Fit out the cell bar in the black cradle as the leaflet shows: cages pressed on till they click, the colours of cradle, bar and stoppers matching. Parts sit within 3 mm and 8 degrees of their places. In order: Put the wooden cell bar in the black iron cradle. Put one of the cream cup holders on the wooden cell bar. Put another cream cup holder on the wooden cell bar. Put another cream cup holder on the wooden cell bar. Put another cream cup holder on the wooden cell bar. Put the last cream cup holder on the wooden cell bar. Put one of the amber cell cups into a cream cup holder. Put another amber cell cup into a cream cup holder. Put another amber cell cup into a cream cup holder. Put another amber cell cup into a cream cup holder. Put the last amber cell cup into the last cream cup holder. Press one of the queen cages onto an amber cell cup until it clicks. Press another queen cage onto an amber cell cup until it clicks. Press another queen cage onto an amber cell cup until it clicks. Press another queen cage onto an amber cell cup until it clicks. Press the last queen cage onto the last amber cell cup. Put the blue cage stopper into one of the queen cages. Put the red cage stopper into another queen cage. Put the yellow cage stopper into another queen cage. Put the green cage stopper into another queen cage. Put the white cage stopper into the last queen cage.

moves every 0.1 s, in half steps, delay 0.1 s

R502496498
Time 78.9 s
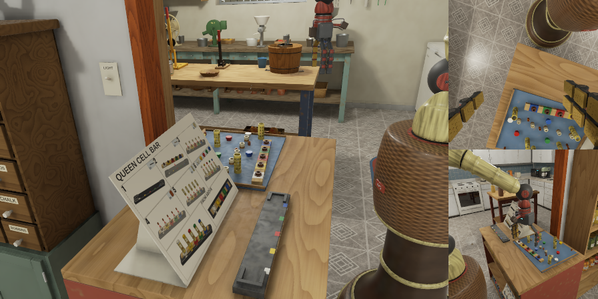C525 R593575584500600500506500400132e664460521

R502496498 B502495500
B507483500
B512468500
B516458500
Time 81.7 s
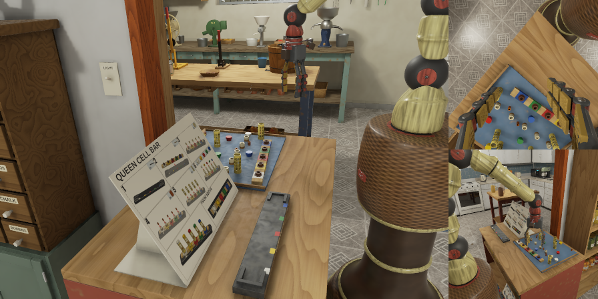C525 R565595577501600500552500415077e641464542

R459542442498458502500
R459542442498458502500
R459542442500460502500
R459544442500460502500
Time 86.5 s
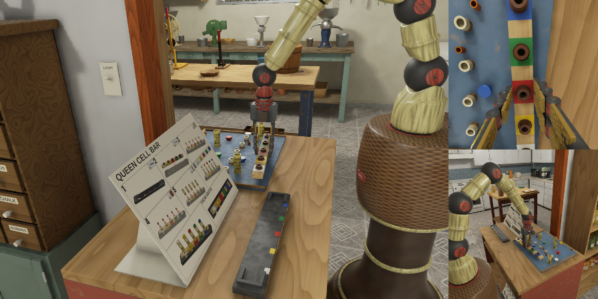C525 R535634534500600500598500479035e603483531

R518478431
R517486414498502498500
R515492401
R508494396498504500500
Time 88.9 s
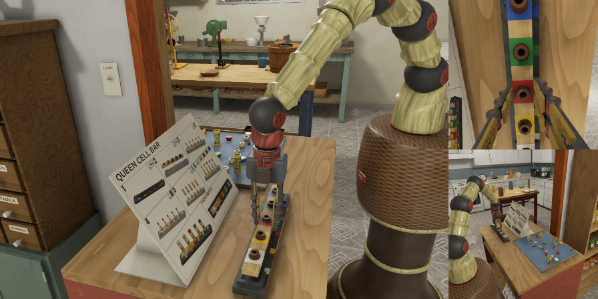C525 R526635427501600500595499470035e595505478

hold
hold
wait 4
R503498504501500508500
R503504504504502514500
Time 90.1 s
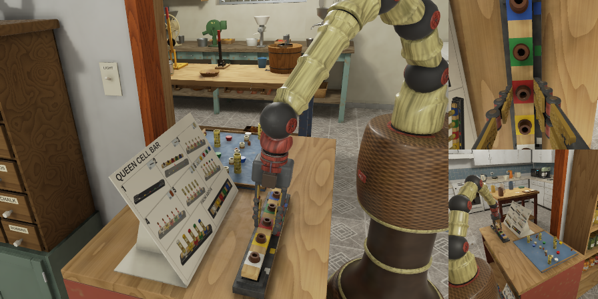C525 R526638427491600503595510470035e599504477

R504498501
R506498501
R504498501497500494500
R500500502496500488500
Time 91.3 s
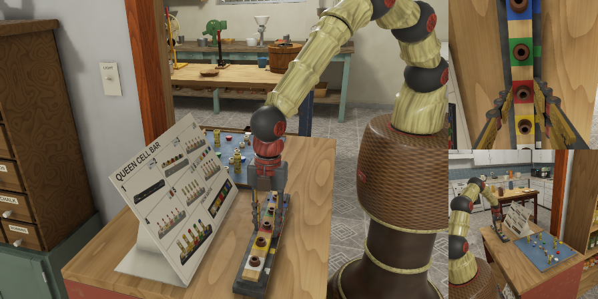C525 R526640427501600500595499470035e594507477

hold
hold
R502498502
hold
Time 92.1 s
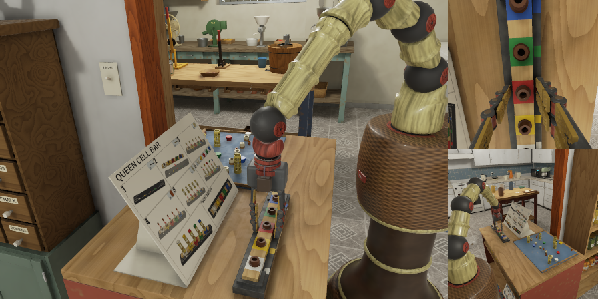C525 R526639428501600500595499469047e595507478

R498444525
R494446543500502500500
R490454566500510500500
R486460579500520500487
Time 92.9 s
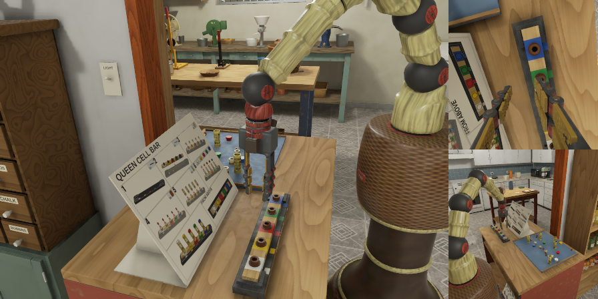C525 R521624453500600499582500443034e597494493

R486480581502540500500
R488480583502542500500
R488480581502542500500
R486478581500542500500
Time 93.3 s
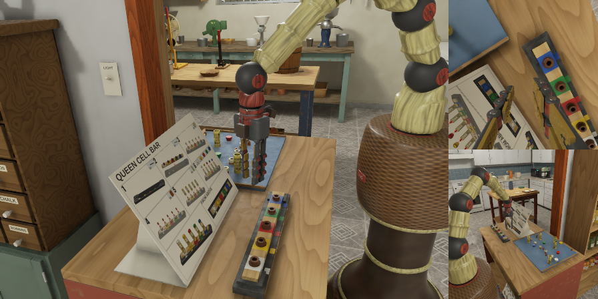C525 R517621469500600500562500421034e598491501

R486478581500540500500
R486480581500540500500
R486480581502540500500
R486482581502540500500
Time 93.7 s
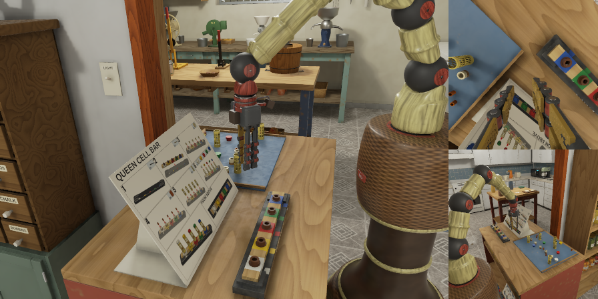C525 R515618483500600499541499409034e598488509

R486482581502540500500
R488486581500542500500
R488486581500542500500
R488490581502540500500
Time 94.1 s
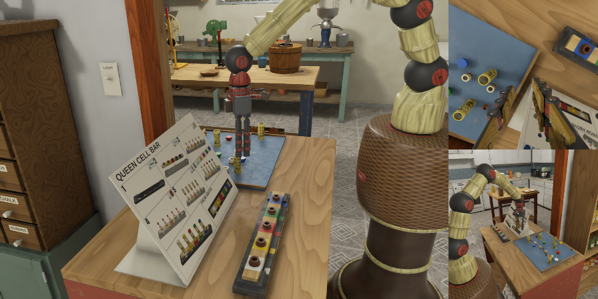C525 R511615499500600499513499401034e597487517

R486492581502540500500
R486498581502540502500
R487502577500538502500
R489506573500534500500
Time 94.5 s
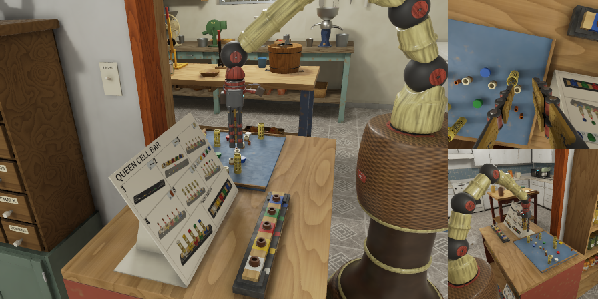C525 R508615515500600500486500401034e596487523

R488512571500528500500
R490520566502520500500
R493528558502510500500
R493534550
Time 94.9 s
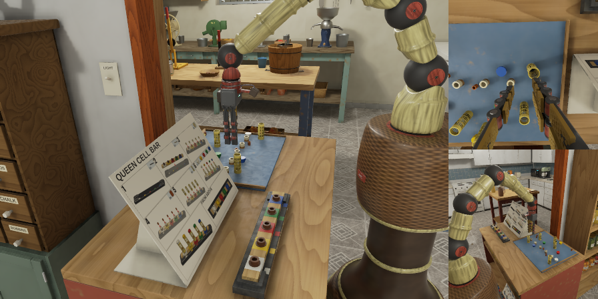C525 R506619528501600500471500404034e592490529

R494542541500502502500
R497546531
R499550520
R502548512
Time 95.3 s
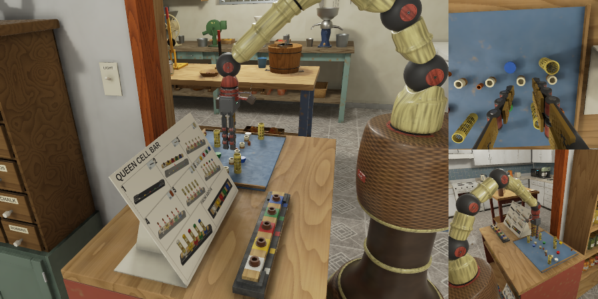C525 R504629534500600500470500405034e588495532

R501538506
R502524502
R502510500
hold
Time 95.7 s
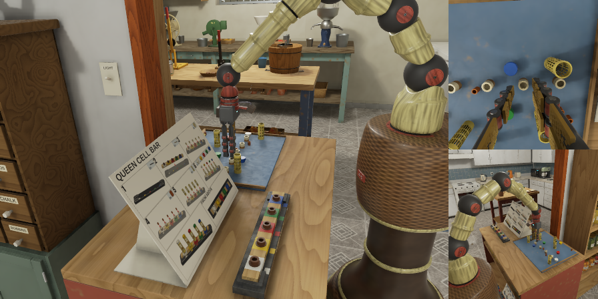C525 R504635535500600500470500405034e586499533

hold
R502496502
hold
R502506502
R502520502
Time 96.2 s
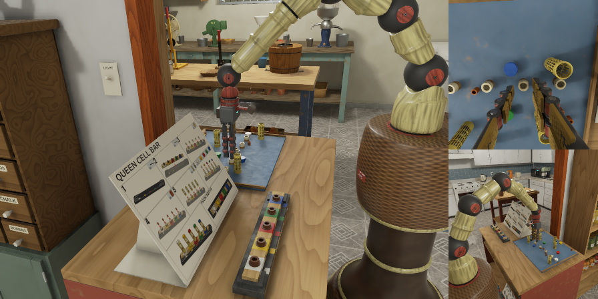C525 R504636535500600500470500405034e586499533

R504530499
R502526500
R502516500500500500481
hold
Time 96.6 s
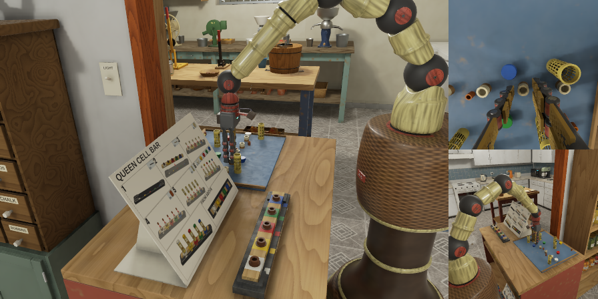C525 R504642535500600500470500405034e583502533

hold
hold
R502496502
hold
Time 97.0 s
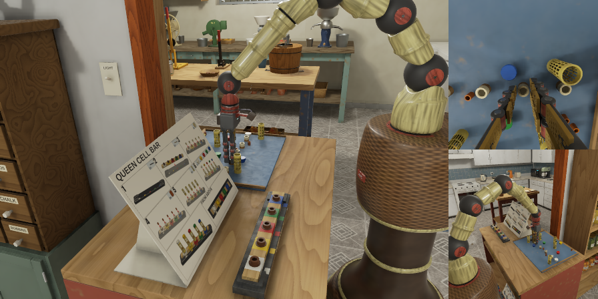C525 R504641535500600500470500405020e583502533

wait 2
R502496502500500500491
hold
R502486500
R502468500
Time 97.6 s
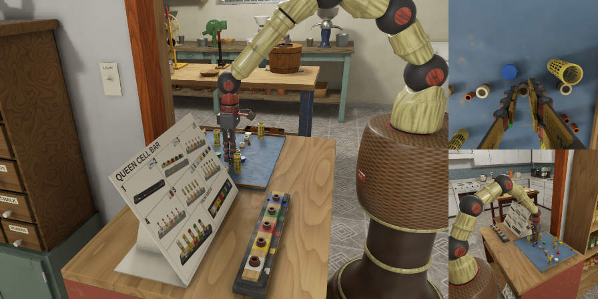C525 R504641535500600500470500405019e583502533

R502446500
R504428499
R505426493
R504432483
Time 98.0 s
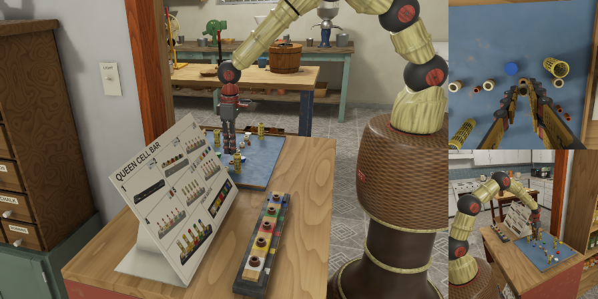C525 R505629534500600500470500405019e589495532

R504446471
R502454461
R504462449
R507466436
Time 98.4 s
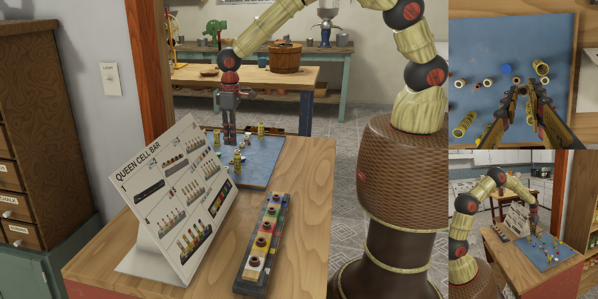C525 R505620527500600500470500405019e592491529

R509474426
R509480416
R508488408
R507494400
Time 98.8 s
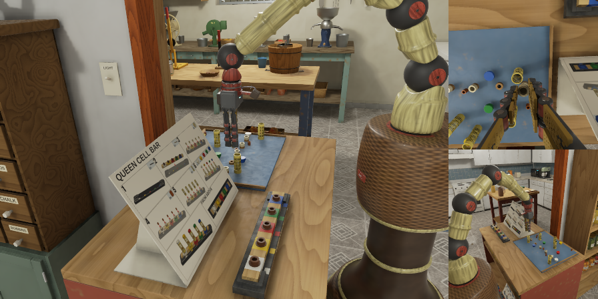C525 R506616510500600501470501405019e594489521

R508498396
R510500391
R511502389
R513502389
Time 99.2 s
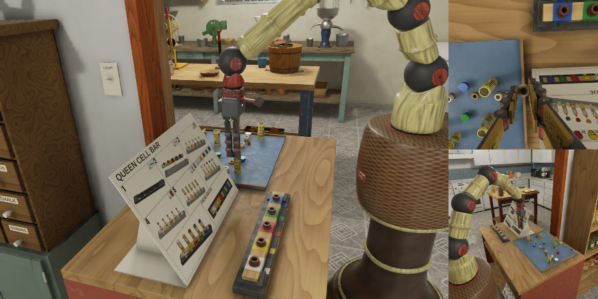C525 R508617488500600501470501405019e594491511

R511500389
R511500389
R510504389
R510502389
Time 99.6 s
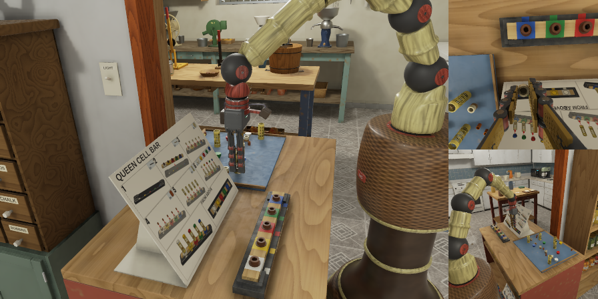C525 R510618465500600501470501405019e594494500

R510502389
R510500389
R512500391
R512502391
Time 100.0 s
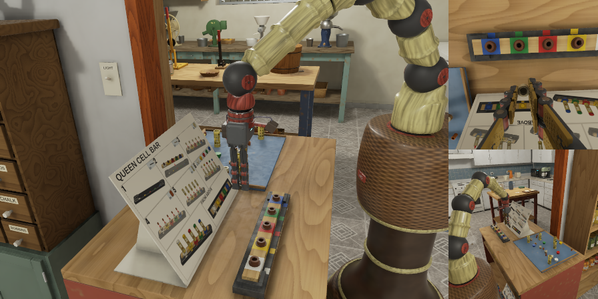C525 R512619443500600501470501405019e593500488

R511500389
R511502389
R511500389
R510500389
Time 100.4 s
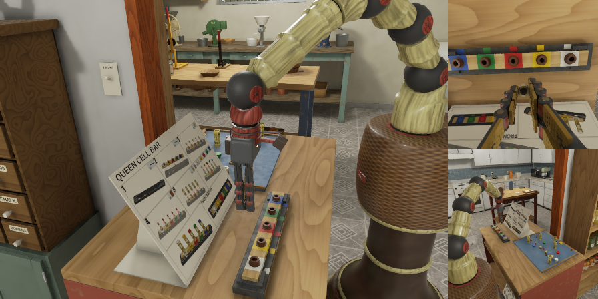C525 R513620420501600501470501405019e592508476

R510504393
R509508401
R510514420
R507520442
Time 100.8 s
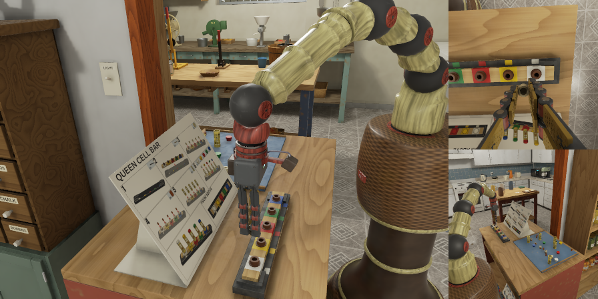C525 R515622399501600501470501405019e591520465

R505524469
R504522489
R502512502
hold
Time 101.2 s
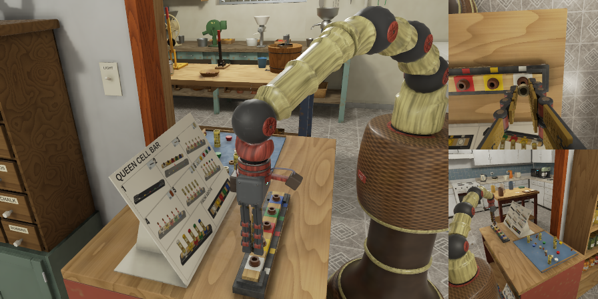C525 R515627395500600500470501405019e591525462

R503498504
hold
hold
hold
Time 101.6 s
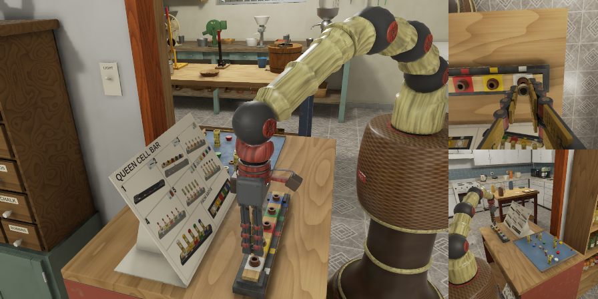C525 R515627395500600500470500405019e591525462

R503502504
R503510506
R503516506
R503514504
R502510502
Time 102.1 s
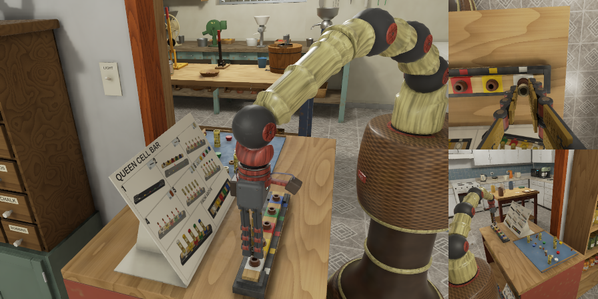C525 R515630395500600500470500405019e590527462

R502508502
R502508502
R503508504
R503504504
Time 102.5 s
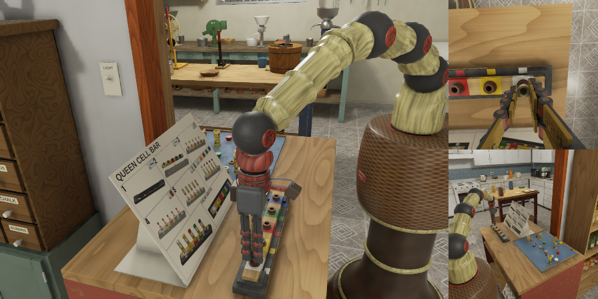C525 R515633395500600500470500405019e590528462

R503500504
hold
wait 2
R502498502500498500510
R502498502500498500509
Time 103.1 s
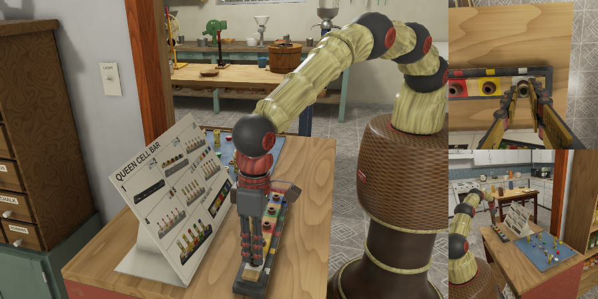C525 R515633395500600500470500404019e590528462

hold
hold
hold
R505498503
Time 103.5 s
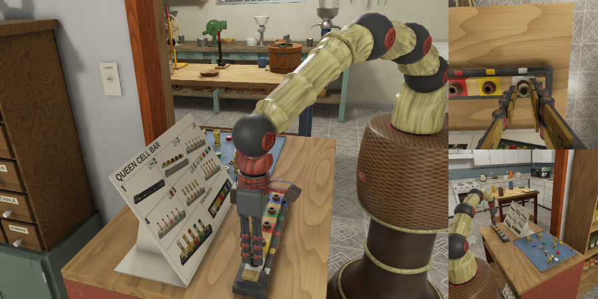C525 R515634395500600500471500404028e590529461

hold
R503490504
R503474508
R503458518
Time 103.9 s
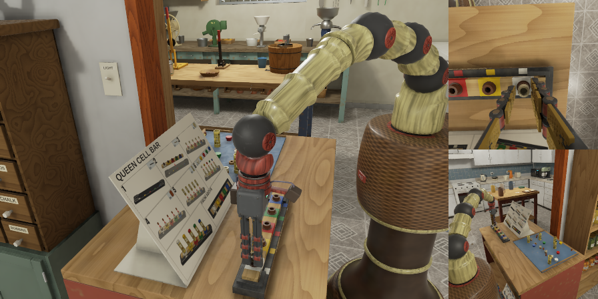C525 R515633395500600500471501404028e590527462

R503452544
R503462572
R505472598
R503480613500500500505
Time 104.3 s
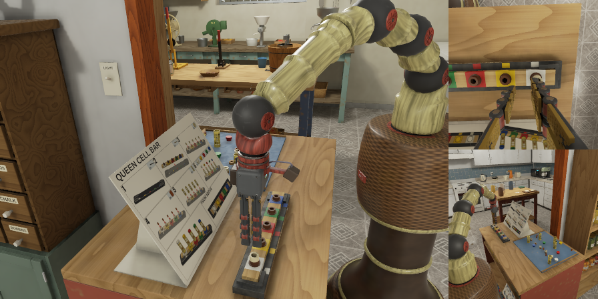C525 R516625410500600500471500404028e592515470

R504484619
R504486619
R504484619
R504484621
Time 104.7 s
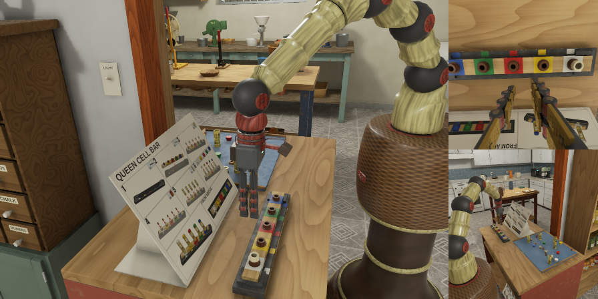C525 R516623434500600499471499404033e594503483

R504484621
R504484621
R502486621
R502486621
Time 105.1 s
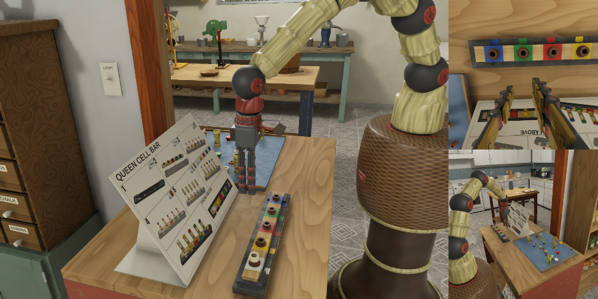C525 R516621455500600499471499404033e596495495

R500486621
R498484620
R494484620
R492484619502502500500
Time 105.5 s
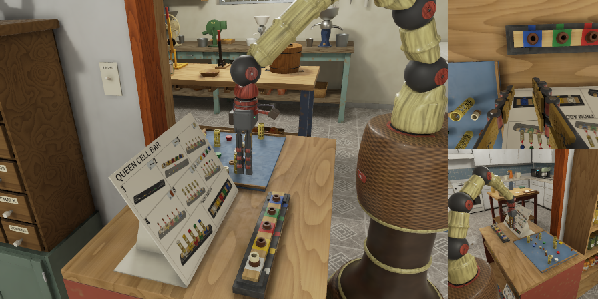C525 R515618479500600499471499404033e598489507

R485486616
R480484608
R474488595
R470490579
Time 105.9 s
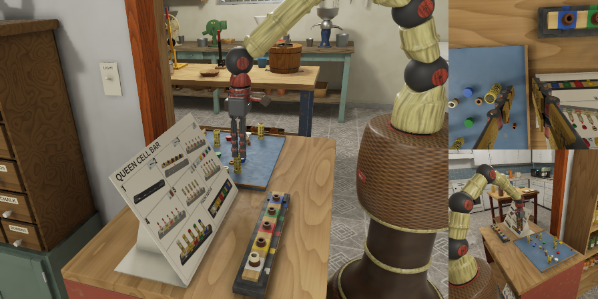C525 R511616500500600499470499405033e597488517

R465496566
R462500556
R465514548
R472530541
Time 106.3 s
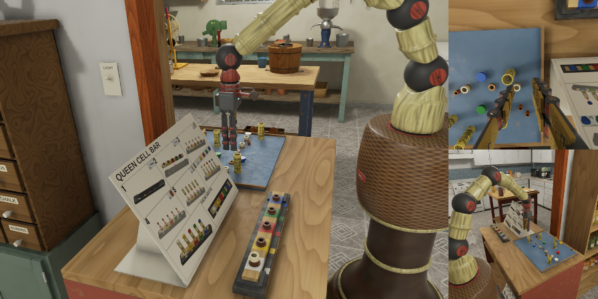C525 R503617512500600500470500405033e592492522

R480548531500500500500
R486556524
R492562515
R495558509
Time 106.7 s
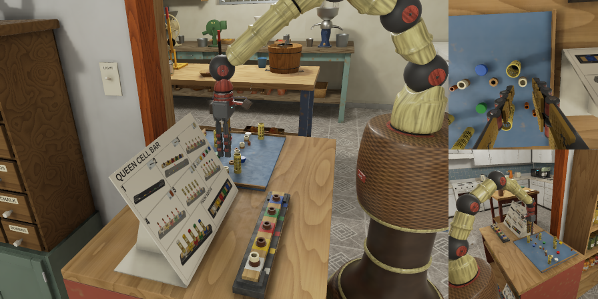C525 R499628517501600500470500404033e585499524

R501544504
R502526502
R502508502
hold
